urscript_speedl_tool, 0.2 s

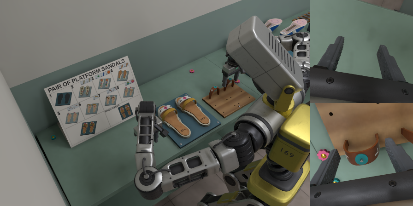R 385 996 1176, 0 100 0, -82 0 -57, 76. L -49 960 736, 0 100 0, -81 0 -59, 56. Base. Camera 1060, -2 70 72, 100 3 0

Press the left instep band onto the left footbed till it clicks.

speedl(in_tool([0.000, 0.001, 0.102, 0.00, 0.00, 0.00]), a=5) # right
rq_move(79) # right
speedl(in_tool([0.000, 0.000, 0.000, 0.00, 0.00, 0.00]), a=5) # left
rq_move(124) # left
set_base([0.000, 0.000, 0.00])
